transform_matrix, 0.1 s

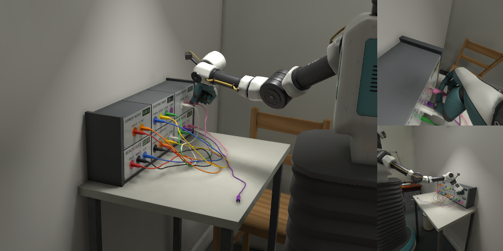R 571 -634 143, 46 10 -88, -10 -98 -16, 0, tips 18 35 106, 19 56 108, 6 45 63, -10 43 56, -22 42 51. Base. Camera 102 1074 621, 26 -92 -30, -96 -28 2
matrix: 0.885 -0.096 0.455 0.571 -0.158 -0.982 0.101 -0.634 0.437 -0.161 -0.885 0.143; gripper: 0.000; thumb: 0.018 0.035 0.106; index: 0.019 0.056 0.108; middle: 0.006 0.045 0.063; ring: -0.010 0.043 0.056; little: -0.022 0.042 0.051
base: 0.000 0.000 0.000

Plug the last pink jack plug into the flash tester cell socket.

matrix: 0.885 -0.096 0.455 0.571 -0.158 -0.982 0.100 -0.634 0.438 -0.161 -0.885 0.144; gripper: 0.001; thumb: 0.020 0.042 0.103; index: 0.020 0.048 0.104; ring: -0.011 0.042 0.056
